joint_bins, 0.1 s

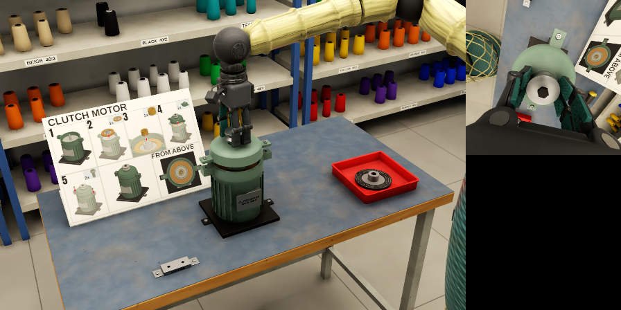R joints 107 27 75 95 105 82 -5, 766 -8 250, 0 0 -100, 94 -34 0, 52. Torso joints 621. Base. Camera -16 837 882, 59 -63 -52, -74 -67 -3

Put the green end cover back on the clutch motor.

128 128 128 128 128 128 128 96 128 128 128 128
